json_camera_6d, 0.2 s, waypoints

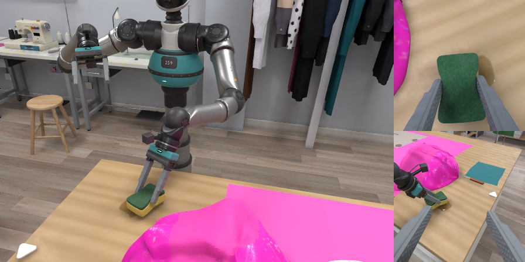R -324 -154 925, 25 81 -53, -96 15 -23, 80. L -141 177 839, -38 93 -2, -80 -31 51, 49. Camera 601, 2 -88 -48
{"right": {"position": [-0.324, -0.154, 0.925], "rotation": [0.102, -0.563, -0.820, -0.962, 0.155, -0.226], "gripper": 0.080}, "left": {"position": [-0.141, 0.177, 0.839], "rotation": [-0.467, -0.211, -0.859, -0.800, -0.314, 0.512], "gripper": 0.049}}

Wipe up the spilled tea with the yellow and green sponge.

{"right": {"position": [-0.324, -0.154, 0.925], "rotation": [0.102, -0.563, -0.820, -0.962, 0.155, -0.226], "gripper": 0.080}, "left": {"position": [-0.142, 0.198, 0.829], "rotation": [-0.466, -0.213, -0.859, -0.800, -0.312, 0.512], "gripper": 0.048}}
